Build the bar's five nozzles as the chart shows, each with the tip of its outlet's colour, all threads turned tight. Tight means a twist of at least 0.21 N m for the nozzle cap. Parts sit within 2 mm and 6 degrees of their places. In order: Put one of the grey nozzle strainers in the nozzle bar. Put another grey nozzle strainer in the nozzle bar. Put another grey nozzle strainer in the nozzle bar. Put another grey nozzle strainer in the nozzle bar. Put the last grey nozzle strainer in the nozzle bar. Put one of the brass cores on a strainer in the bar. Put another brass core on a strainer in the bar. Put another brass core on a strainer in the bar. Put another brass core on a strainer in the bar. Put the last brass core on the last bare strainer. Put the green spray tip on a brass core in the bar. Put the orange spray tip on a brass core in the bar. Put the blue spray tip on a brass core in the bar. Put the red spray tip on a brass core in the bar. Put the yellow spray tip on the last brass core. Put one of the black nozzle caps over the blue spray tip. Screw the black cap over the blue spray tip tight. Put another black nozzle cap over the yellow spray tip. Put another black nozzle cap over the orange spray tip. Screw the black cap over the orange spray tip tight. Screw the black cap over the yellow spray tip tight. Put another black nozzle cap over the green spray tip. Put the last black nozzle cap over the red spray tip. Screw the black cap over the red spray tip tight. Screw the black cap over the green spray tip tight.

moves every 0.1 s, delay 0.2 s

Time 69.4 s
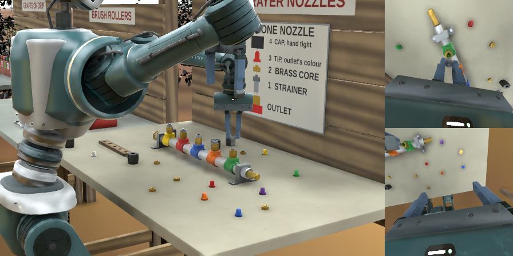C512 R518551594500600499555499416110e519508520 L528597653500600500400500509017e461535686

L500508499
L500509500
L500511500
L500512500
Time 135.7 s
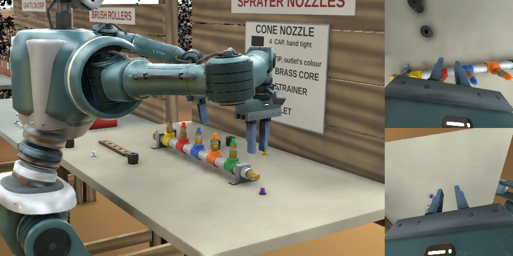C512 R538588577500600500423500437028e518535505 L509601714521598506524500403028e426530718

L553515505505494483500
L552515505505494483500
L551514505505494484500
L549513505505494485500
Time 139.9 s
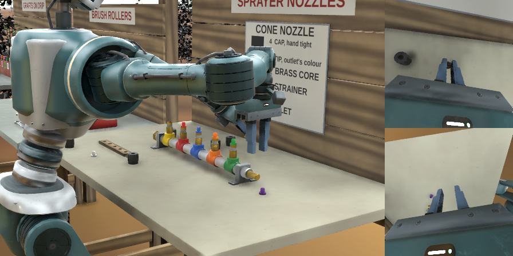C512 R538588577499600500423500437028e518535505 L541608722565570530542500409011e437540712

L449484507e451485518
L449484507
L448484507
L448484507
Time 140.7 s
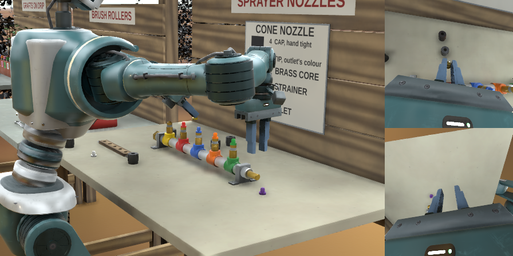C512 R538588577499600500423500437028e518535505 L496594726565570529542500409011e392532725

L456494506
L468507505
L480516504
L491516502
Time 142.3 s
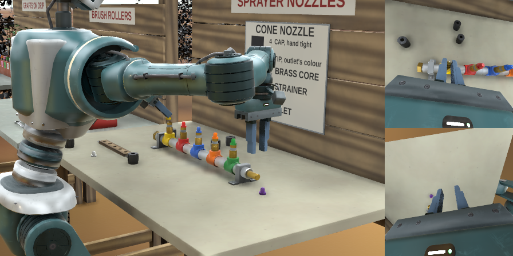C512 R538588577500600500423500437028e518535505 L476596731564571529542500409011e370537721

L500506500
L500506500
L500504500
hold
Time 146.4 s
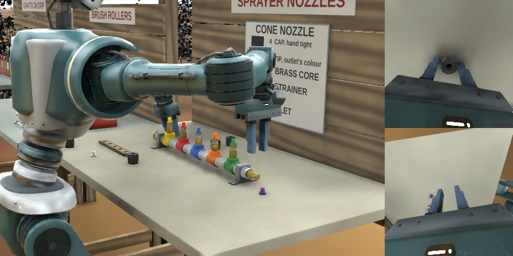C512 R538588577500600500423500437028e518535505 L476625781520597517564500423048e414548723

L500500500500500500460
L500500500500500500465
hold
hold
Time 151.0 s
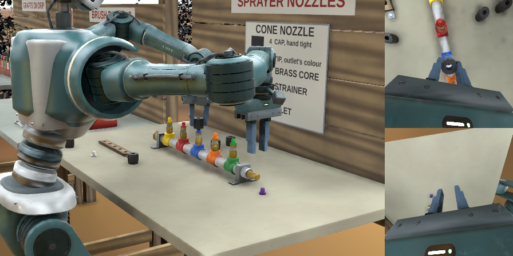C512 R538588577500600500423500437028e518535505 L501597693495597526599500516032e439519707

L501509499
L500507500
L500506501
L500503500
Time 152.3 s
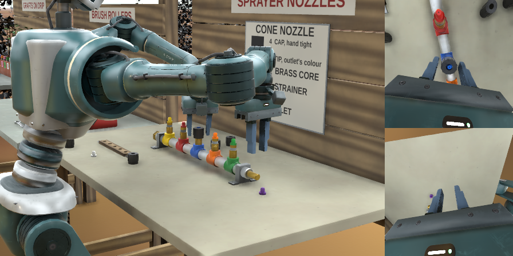C512 R538588577500600500423500437028e518535505 L501604693496597525598500517048e441523707

L501500498484461492500
L501500500491463494500
L501502500497468498500
L500502499499481500500
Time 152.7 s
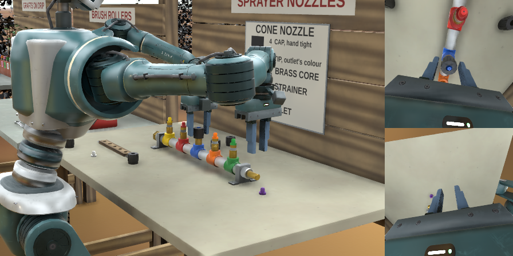C512 R538588577500600500423500437028e518535505 L502604692498600503581500559048e435525712

hold
hold
hold
L501500500500500500460
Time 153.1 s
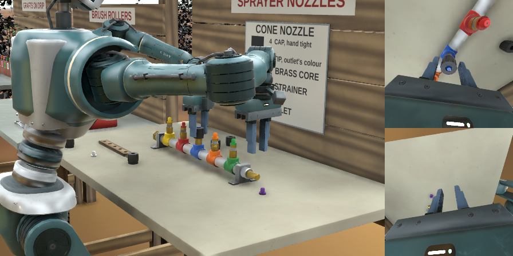C512 R538588577500600500423500437028e518535505 L502605692500600500559500581048e434525712

L501500500500500500460
L500500499500500500460
L500500499501504500465
L500501500501523500500
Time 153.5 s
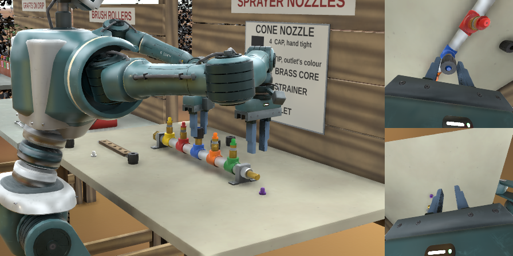C512 R538588577500600500423500437028e518535505 L502605692500600500559500581035e434525712

L500501500500543499500
L500501500500553499500
L500501500501555500500
L500501500501555500500e499503501
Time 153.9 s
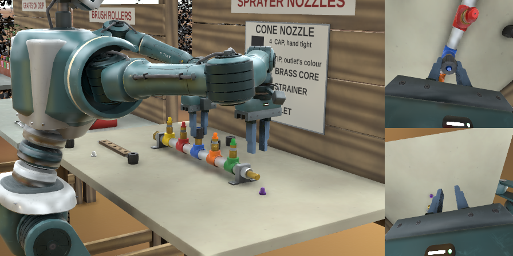C512 R538588577500600500423500437028e518535505 L502605692500600499582500557032e434527713

L500501500501555499500
L500501500501555499500
L500501500501555499500
L501501500500555499500
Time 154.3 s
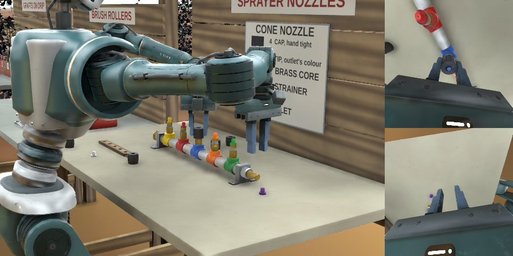C512 R538588577500600500423500437028e518535505 L502605692499600500598500479032e434529713

L501501500500555499500e499502501
L501501500500556499500
L501501500500555499500
L501501500500555499500
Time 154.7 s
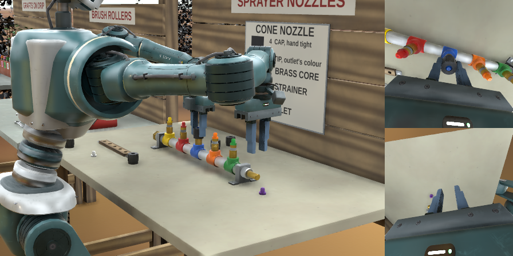C512 R538588577500600500423500437028e518535505 L502605692499600500551500414032e433531714

L501501500500555499500
L501501500500555499500
L501501500500555499500e498500501
L500501500500555499500
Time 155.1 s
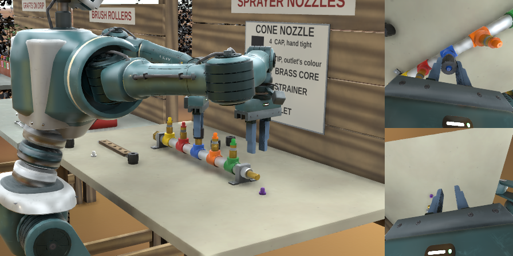C512 R538588577500600500423500437028e518535505 L502605692499600500471500404032e433532714

L500501500500555500500
L500501500500555500500
L500501500500555499500
L500501500500555500500
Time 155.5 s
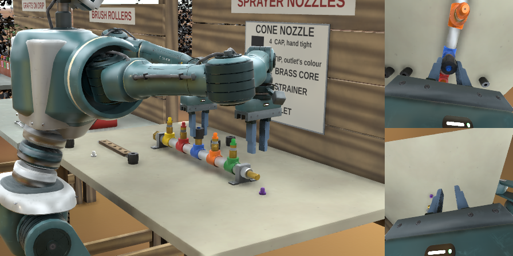C512 R538588577500600500423500437028e518535505 L502605692499600500410500456032e433533715

L500501500500555500500
L500501500500555499500e501501500
L500501500500555500500
L500501500500555500500
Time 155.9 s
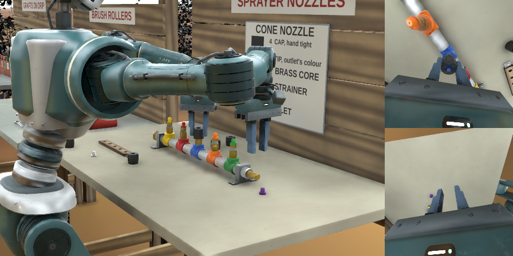C512 R538588577500600500423500437028e518535505 L502605692500600500407500536032e433535715

L500501500500555499500
L500501500500555500500
L500501500500552500500
L500501500500533499500
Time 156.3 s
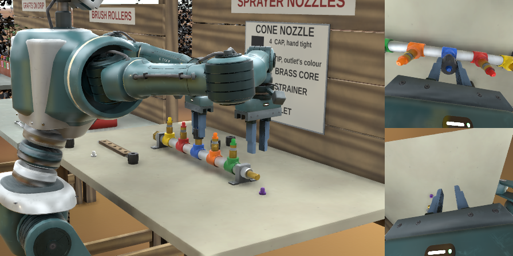C512 R538588577500600500423500437028e518535505 L502605692500600500462500593032e433536715

hold
hold
hold
L500501500500500500511
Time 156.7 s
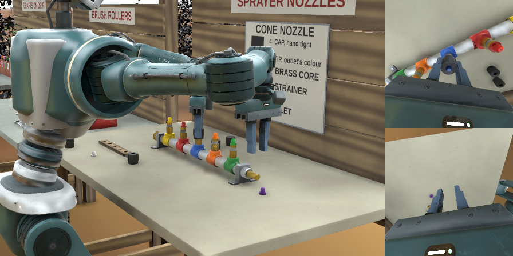C512 R538588577500600500423500437028e518535505 L502605692500600500511500599032e432537715

L500500500500496500500e499496500
L500499500500477499500e499494500
L500499500500457499500
L500499500500447500500
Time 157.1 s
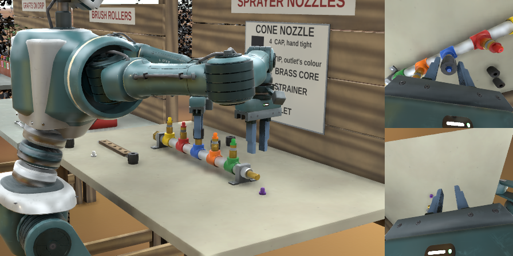C512 R538588577500600500423500437028e518535505 L502605692499600500509500600043e433536715

L500500500499445500500
L501500500499445500500
L500500500500445500500
L500500500500445500500e501495499
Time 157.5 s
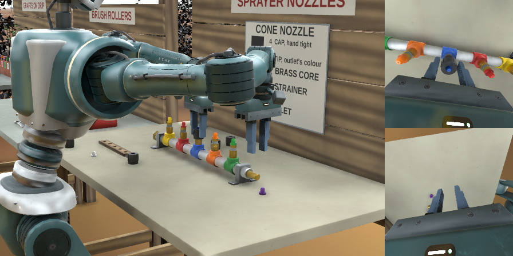C512 R538588577500600500423500437028e518535505 L502605692500600500441500581043e432535715

L500500500500445500500
L500500500499445500500
L500500500499445500500
L500500500500445500500
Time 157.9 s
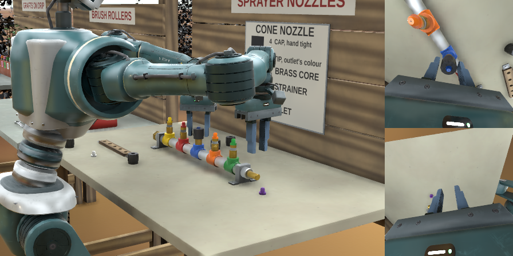C512 R538588577500600500423500437028e518535505 L502605692500600500401500512043e433534715

L500500500500446500500e501495499
L500500500500445500500
L500500500500445500500
L500500500500445500500
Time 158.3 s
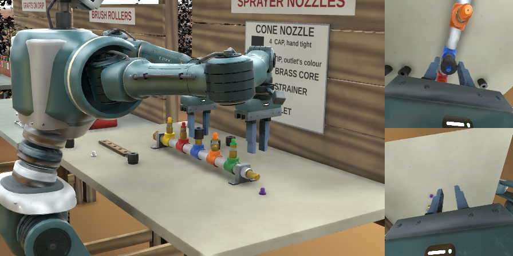C512 R538588577500600500423500437028e518535505 L502605692500600500424500436043e433533715

L500500500499445500500e500494499
L500500500499445500500
L501499500500445500500
L500500500500445500500
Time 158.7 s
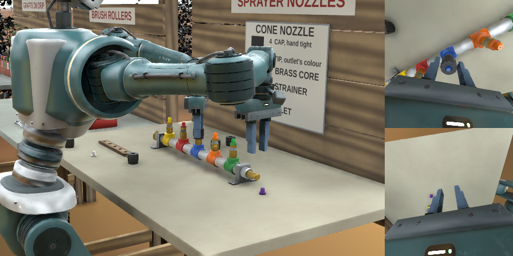C512 R538588577500600500423500437028e518535505 L502605692500600500496500400043e433532714

L500500500500445500500
L500500500500445500500
L500500500500445500500
L500500500500445500500e501493498
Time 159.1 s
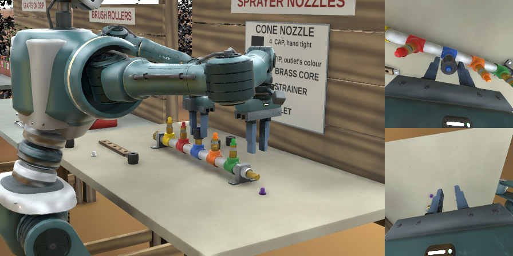C512 R538588577500600500423500437028e518535505 L502605692500600500570500429043e433530714

L500500500499445500500
L500500500499445500500
L500500500500445500500
L500500500500445500500
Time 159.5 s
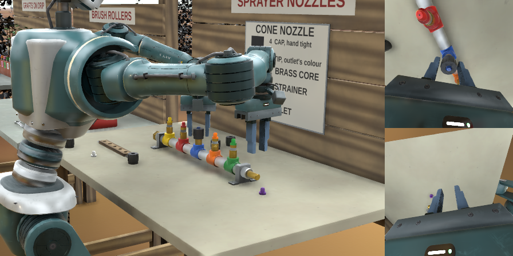C512 R538588577500600500423500437028e518535505 L502605692500600500600500503043e434528713

L500500500499449500500e502493497
L500500500499468500500
L500499500500488500500
hold
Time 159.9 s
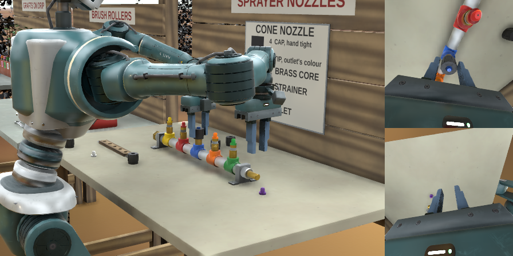C512 R538588577500600500423500437028e518535505 L502605692500600500567500574043e434526713

hold
L500500500500501500460
L500500500500500501460
L500500500500500501462
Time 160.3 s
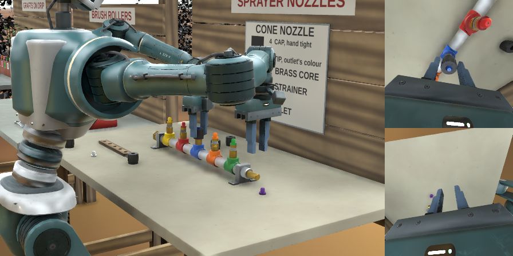C512 R538588577500600500423500437028e518535505 L502605692500600500559500581042e434525712

L500500500500504500500
L500500500500523500500
L500500500500543500500
L500500500500553500500
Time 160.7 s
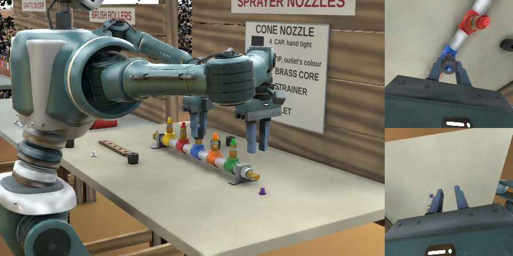C512 R538588577500600500423500437028e518535505 L502605692500600500564500577032e434525712

L500500500501555500500
L500500500501555500500
L500500500500555500500
L500500500500556500500e499502501
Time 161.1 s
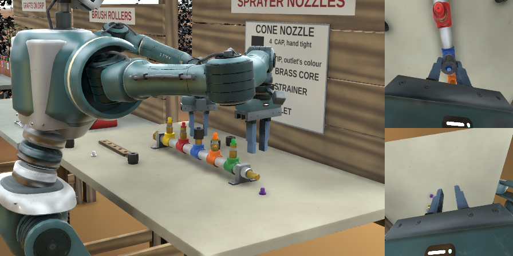C512 R538588577500600500423500437028e518535505 L502605692500600500598500520032e434528713

L500500500501555499500
L500500500501555499500
L500500500500555500500
L500500500500555500500
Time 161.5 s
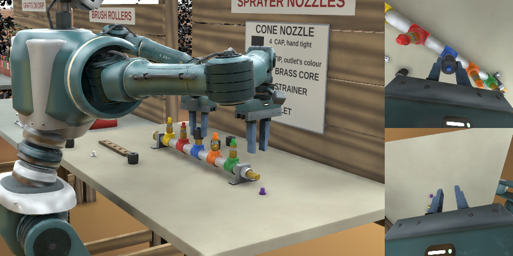C512 R538588577500600500423500437028e518535505 L502605692500600500575500434032e434530714

L500500500500555499500
L500500500500555499500e499501501
L500500500500555499500
L500500500500555499500
